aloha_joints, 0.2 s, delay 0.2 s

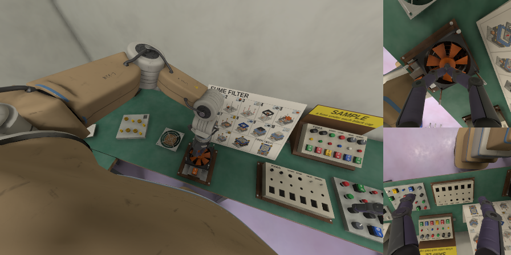R joints 148 59 -130 135 -79 26 69, 271 -365 312, 0 0 -100, 0 100 0, 126, tips 0 -74 146, 0 74 147. L joints 84 9 -111 98 -69 -9 -21, 322 115 78, 0 1 -100, 94 -35 -1, 0, tips 0 7 146, 0 -9 147. Torso joints 587. Base. Head 28 55. Camera 80 32 646, 50 27 -82, 47 -88 0
[1.469, 0.155, -1.937, 1.718, -1.211, -0.161, -0.371, 0.00, 0.000, 0.007, 0.146, 0.000, -0.009, 0.147, 2.580, 1.032, -2.277, 2.363, -1.379, 0.461, 1.201, 1.00, 0.000, -0.074, 0.146, 0.000, 0.074, 0.147, 0.587, 0.000, 0.000, 0.000, 0.490, 0.959]

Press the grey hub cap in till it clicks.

[1.464, 0.153, -1.941, 1.709, -1.207, -0.163, -0.377, 0.00, 0.000, 0.001, 0.145, 0.000, 0.000, 0.144, 2.580, 1.032, -2.277, 2.364, -1.379, 0.461, 1.201, 1.00, 0.000, -0.074, 0.146, 0.000, 0.074, 0.147, 0.587, 0.000, 0.000, 0.000, 0.490, 0.959]
